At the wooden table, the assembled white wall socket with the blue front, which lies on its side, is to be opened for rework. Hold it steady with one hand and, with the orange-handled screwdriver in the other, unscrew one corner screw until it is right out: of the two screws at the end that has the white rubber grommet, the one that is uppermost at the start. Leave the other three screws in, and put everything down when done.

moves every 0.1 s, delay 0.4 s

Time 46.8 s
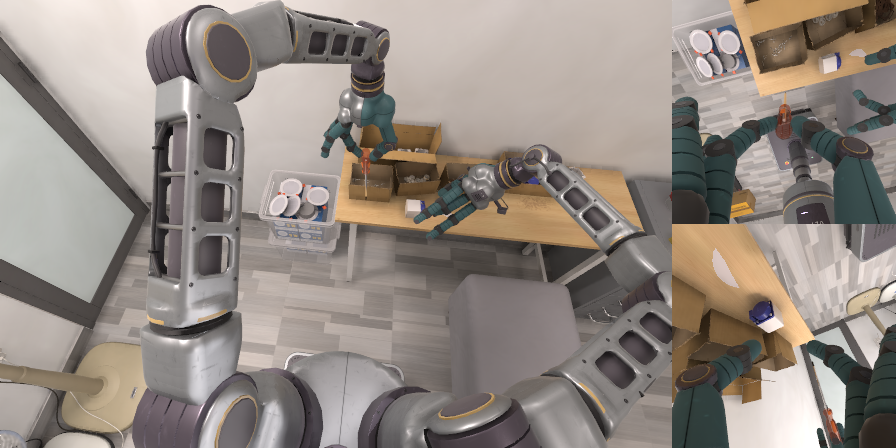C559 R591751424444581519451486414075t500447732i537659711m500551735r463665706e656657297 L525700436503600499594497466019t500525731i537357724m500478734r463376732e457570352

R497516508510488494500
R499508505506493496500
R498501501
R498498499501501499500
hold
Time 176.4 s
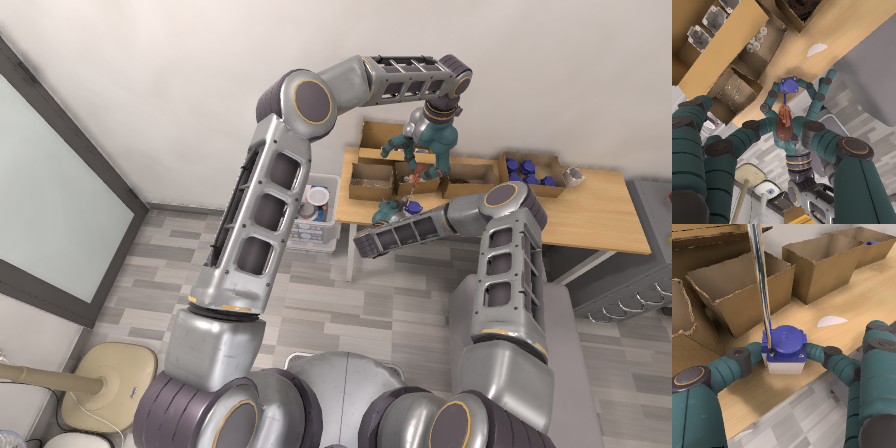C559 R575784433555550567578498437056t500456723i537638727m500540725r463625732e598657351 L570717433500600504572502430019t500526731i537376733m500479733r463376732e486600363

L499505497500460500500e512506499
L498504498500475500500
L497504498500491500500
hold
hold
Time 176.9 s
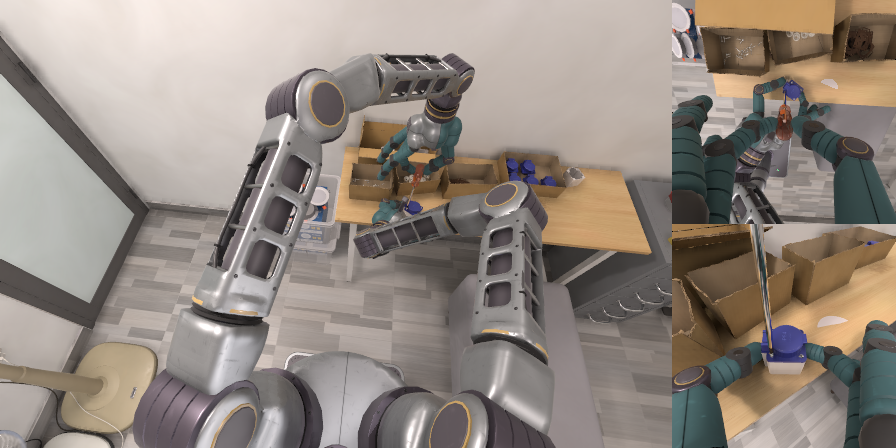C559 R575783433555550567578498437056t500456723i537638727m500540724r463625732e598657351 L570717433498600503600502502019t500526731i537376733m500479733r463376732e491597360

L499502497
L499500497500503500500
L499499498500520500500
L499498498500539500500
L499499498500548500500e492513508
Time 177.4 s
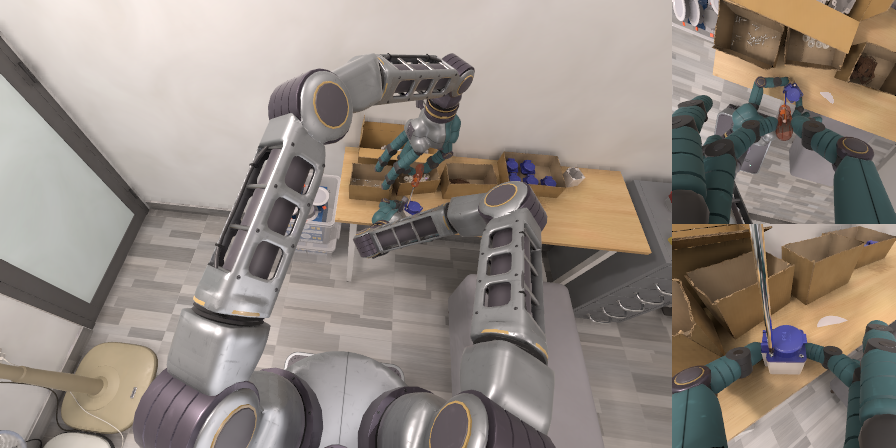C559 R575784433555550567578498437056t500456723i537638727m500540724r463625732e598657351 L570717433498600503597501524019t500526731i537376733m500479733r463376732e492597360

L499498498500549500500
L498499498499549500500
L499498498499549499500
L499498498499549499500e491516508
L498499499500548500500
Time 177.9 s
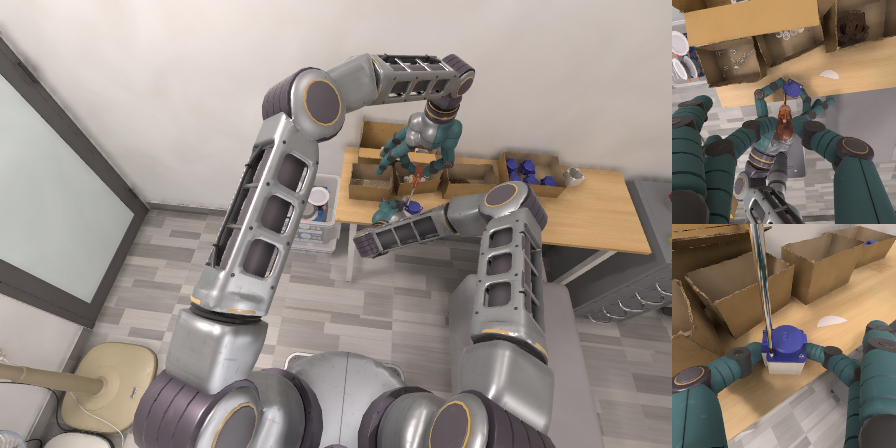C559 R574783433555550567578498437056t500456723i537638727m500540724r463625732e598657350 L570717433499600504594503466019t500526731i537376733m500479733r463376732e489597361

L498499499500546500500
L499498498500546500500e494516506
L498498498499546500500
L498499498499546500500
L498499499500546500500e498521506
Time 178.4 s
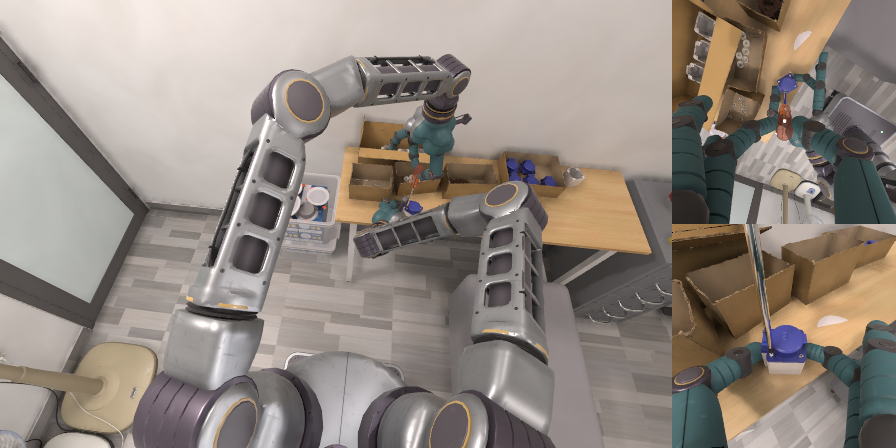C559 R575783433555550567578498437056t500456723i537638727m500540724r463625732e598657350 L570717433502600504527503404019t500526731i537376733m500479733r463376732e483601364

L499498498500547500500
L498499499500546500500
L499498499500546500500e504516502
L498498499501546500500
L498499499501546500500
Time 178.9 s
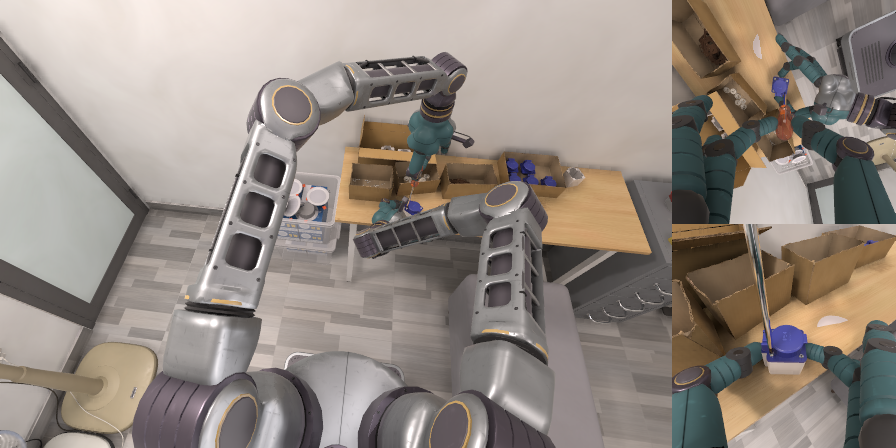C559 R574783433555550567578498437056t500456723i537638727m500540724r463625732e598657350 L570717432503600501442503419019t500526731i537376733m500479733r463376732e478607366

L498499499501547500500e508514502
L499498498501547500500
R499498499 L498499499501546500500
L498498499501546500500e510512501
L498499499501546500500
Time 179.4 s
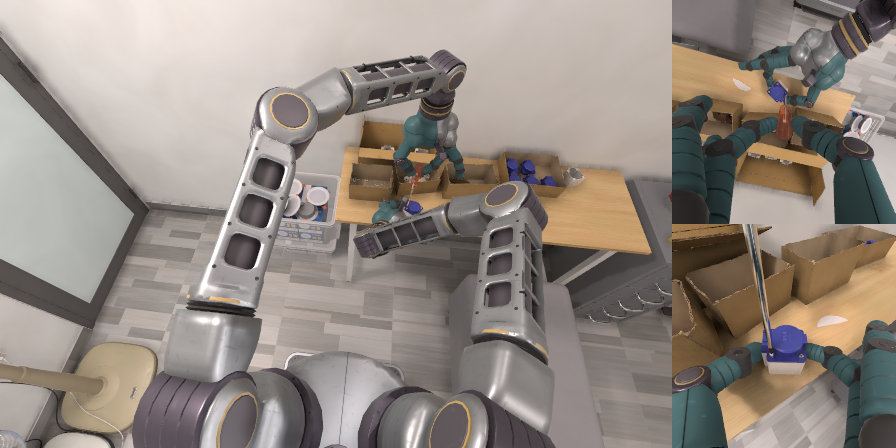C559 R575783433555550567578498437056t500456723i537638727m500540724r463625732e598657350 L570717432503600498400503495019t500526731i537376733m500479733r463376732e478613368

L498499499501546500500
L499498500501546500500e508508500
L499499500501547500500
L499499500501547500500
L499498499501546500500e504508500
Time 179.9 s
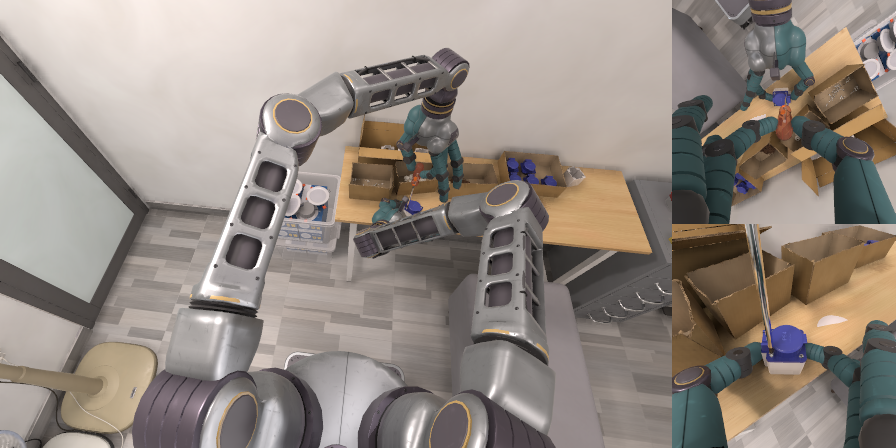C559 R575783433555550567578498437056t500456723i537638727m500540724r463625732e598657350 L569716432500600497434502575019t500526731i537376733m500479733r463376732e479617368

L499498499501535500500
L498499499500516500500
L498498499500503499500
hold
hold
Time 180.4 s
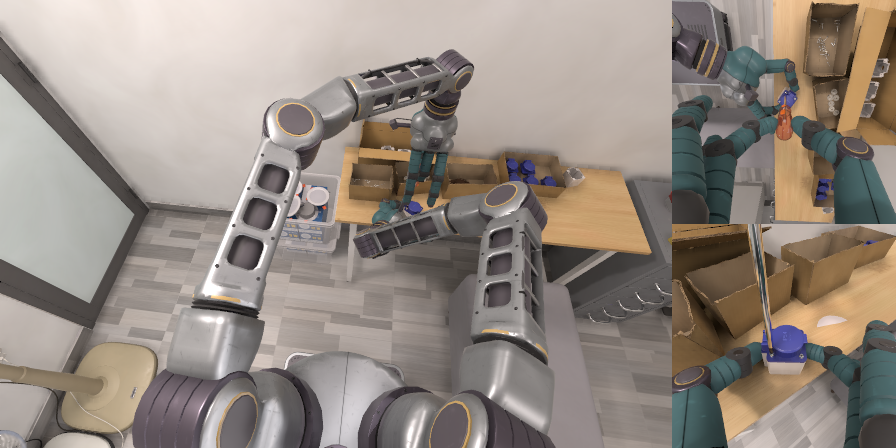C559 R575784433555550567578498437056t500456723i537638727m500540724r463625732e598657350 L569717432497600499517502599019t500526731i537376733m500479733r463376732e481619368

L499502498500496500500
L499505498500491500500
L499505498500476500500t500482493m500526489
L499505498500460500500e507506500
L499503499499453501500e506508499
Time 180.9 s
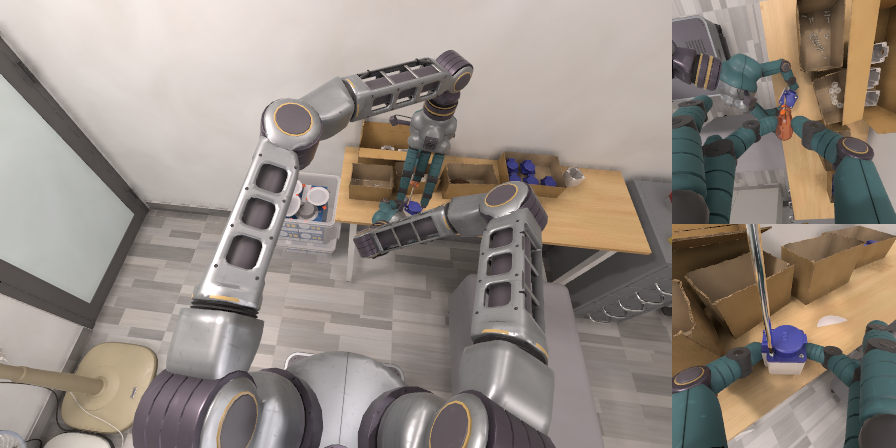C559 R575784433555550567578498437056t500456723i537638727m500540724r463625732e598657350 L569717433498600499524501597019t500526731i537376733m500479733r463376732e480619368

L499503498499452500500
L499503498500452500500
L498503498500452500500
L499503497499452500500e504504501
L499503498499452500500
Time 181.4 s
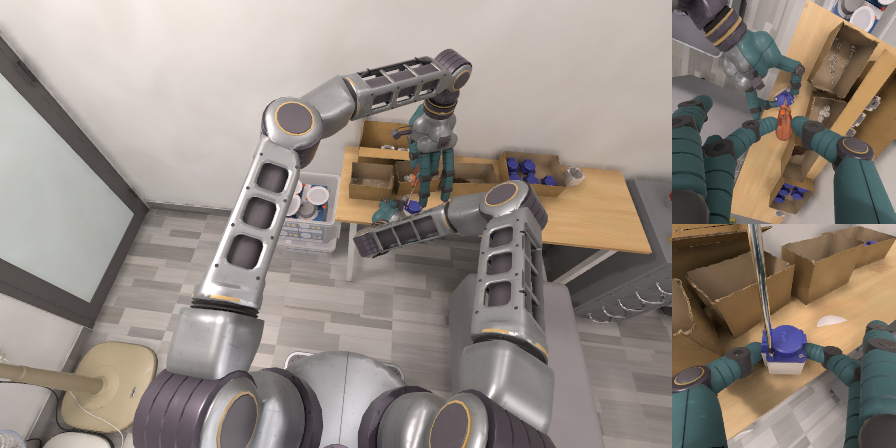C559 R575783433555550567578498437056t500456723i537638727m500540724r463625732e598658351 L569717433499600498464502593019t500526731i537375733m500479733r463376732e480619369

L499503498499452500500
L499503498499453500500e502501500
L499504498499453500500
L498504499499452500500
L498504499499452500500e504500500
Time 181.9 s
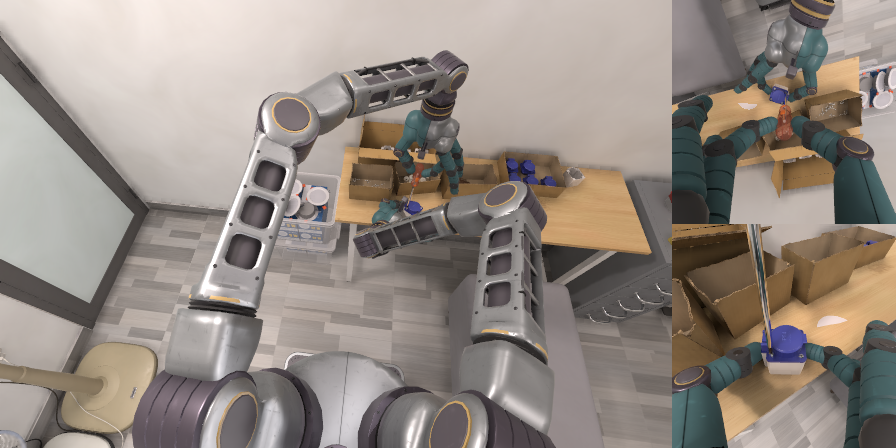C559 R575784433555550567578498437056t500456723i537638727m500540724r463625732e598657351 L570717432502600498404502528018t500525731i537376733m500479733r463376732e479616368

L498504499499452500500e504501500
L499504499499452500500e505500499
L498504498499452500500e506499499
L498504499500452500500e505499499
L498504499500452500500
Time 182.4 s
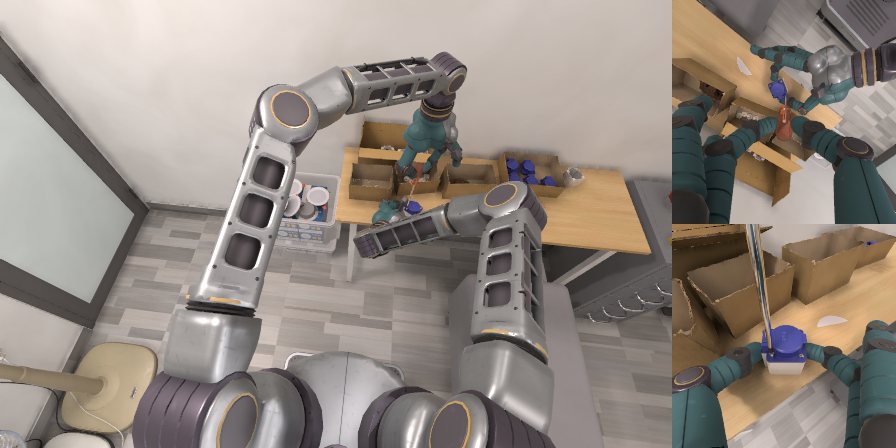C559 R575784433555550567578498437056t500456723i537638727m500540724r463625732e598657351 L570717432503600500419503442019t500525731i537376733m500479733r463376732e478611368

L498504499499452500500
L499504499499452500500
L499504499500452500500e510501498
L498505499500452500500
L498505498500452500500
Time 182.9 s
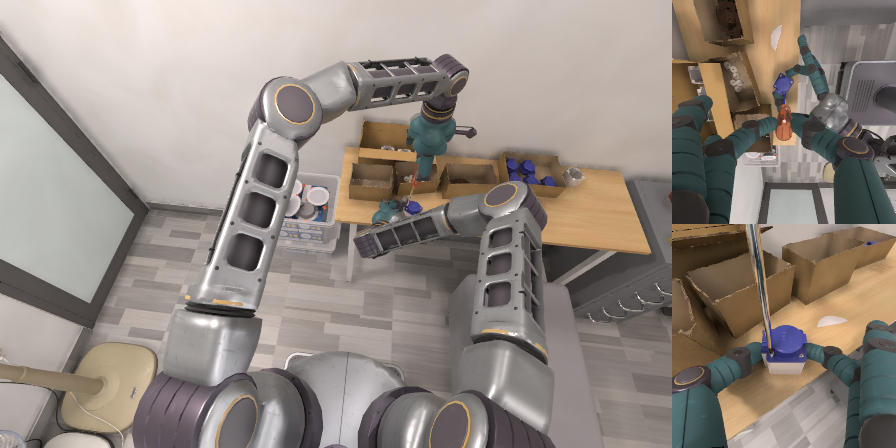C559 R575784433555550567578498437056t500456723i537638727m500540724r463625732e598657351 L570717433502600503496503400019t500525731i537376733m500479733r463376732e479606366

L498505498500452500500
L498505498500452500500
L498505499500452500500e512505498
L498505499500452500500e511507499
L498505498500455500500
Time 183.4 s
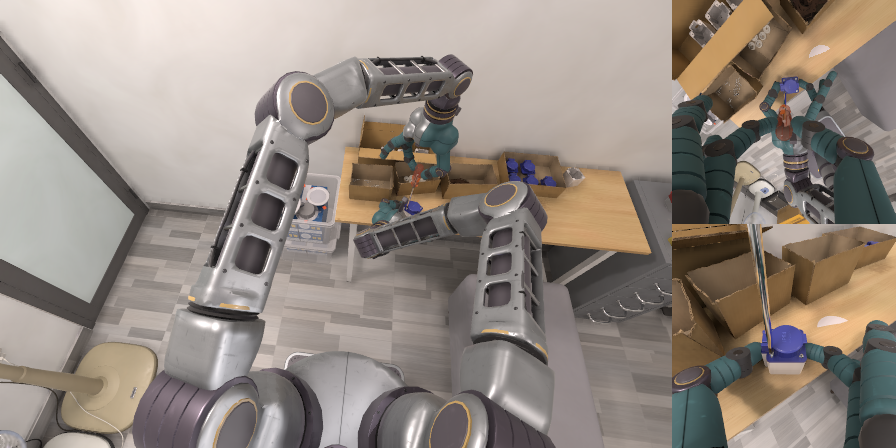C559 R575784433555550567578498437056t500456723i537638727m500540724r463625732e598657351 L570717433500600504576503435019t500525731i537376733m500479733r463376732e484602364

L498505498500472500500
L499505497
L499505497500499500500
hold
hold
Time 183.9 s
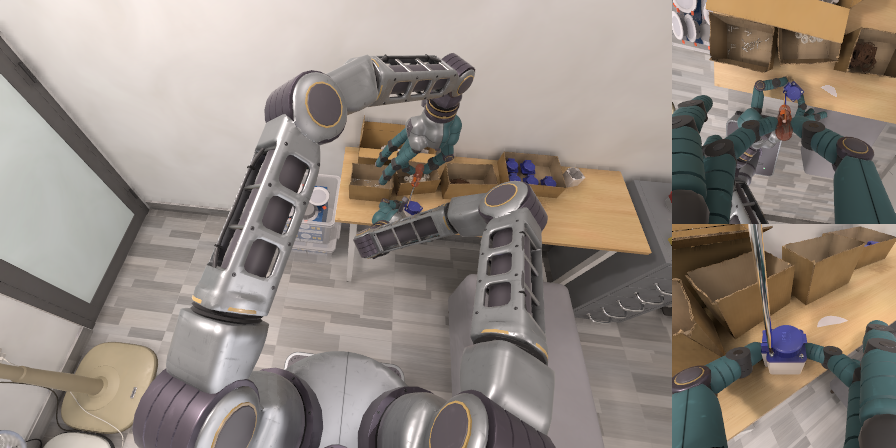C559 R575784433555550567578498437056t500456723i537638727m500540724r463625732e598657351 L570717433498600503599502514019t500525731i537376733m500479733r463376732e489599361

L498503498
L498500497500503500500
L498499497500520500500
L499499498500540500500
L499499499500549499500e491513508
L499498498499549499500
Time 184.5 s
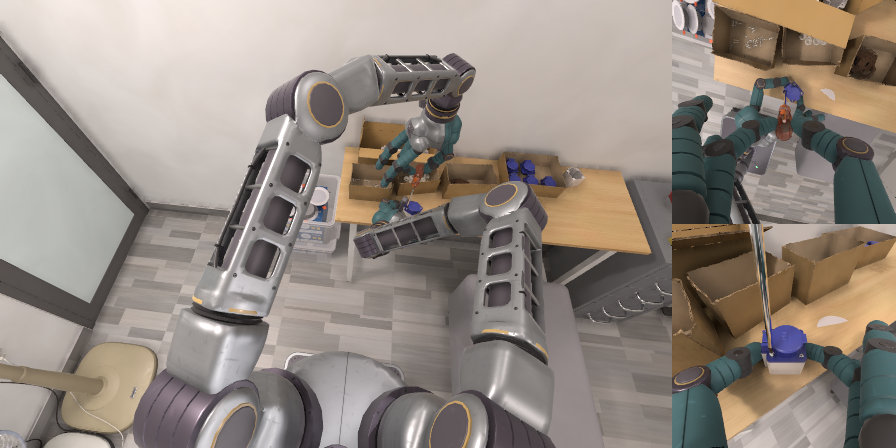C559 R575784433555550567578498437056t500456723i537638727m500540724r463625732e598657351 L570717433498600503599502517019t500525731i537376733m500479733r463376732e490598361

L498499498499547500500
L499498498500547500500e493514507
L499498499500547499500
L498499499499547499500
L497499499499547500500e494518506
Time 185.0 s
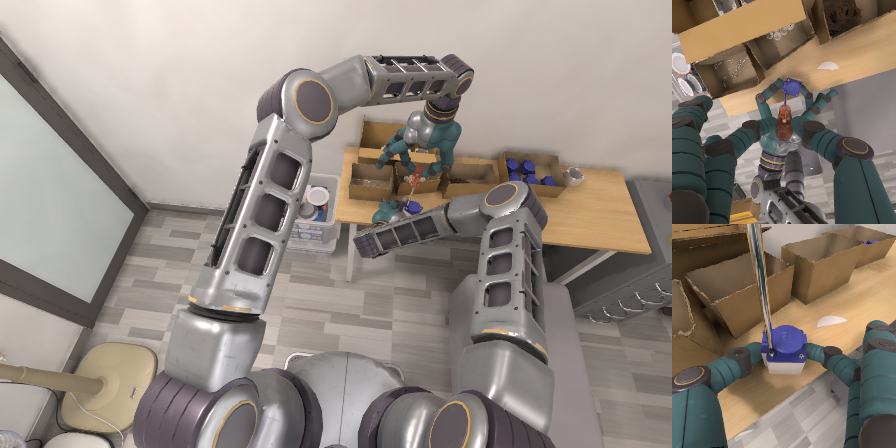C559 R575783433555550567578498437056t500456723i537638727m500540724r463625732e598657350 L570717433499600504587503450019t500526731i537376733m500479733r463376732e485599362

L499499497500547500500e494522508
L498499498500546500500
L498498498499546500500
L498498499500545500500e502516504
L499499498500545500500
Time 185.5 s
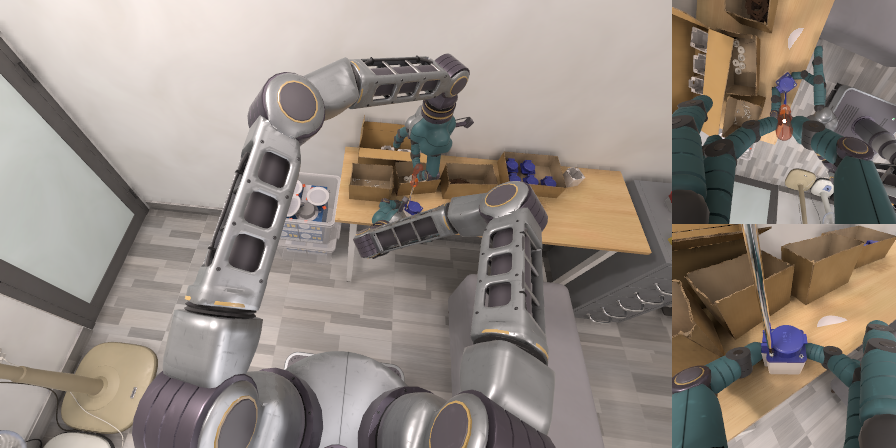C559 R575784433555550567578498437056t500456723i537638727m500540724r463625732e598657350 L570717432502600503513503401019t500526731i537376733m500479733r463376732e480604365

L498499498500545500500
L498498499500545501500e508517502
L498498499501545501500
L499499499501545500500
L499499499500546500500
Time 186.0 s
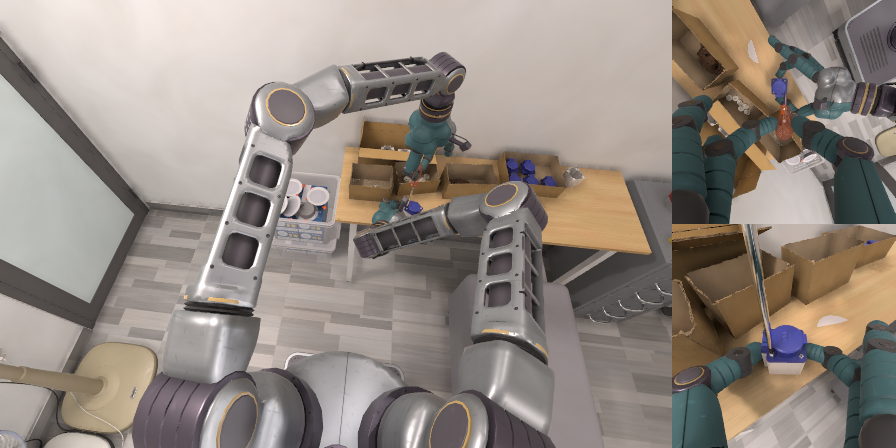C559 R575784433555550567578498437056t500456723i537638727m500540724r463625732e598657350 L570717432504600500431503427019t500526731i537376733m500479733r463376732e476610367

L498498499500546501500e511514500
L499499498501545500500
L498499499501545500500
L498498499501545500500
L499498499501545500500e509510500
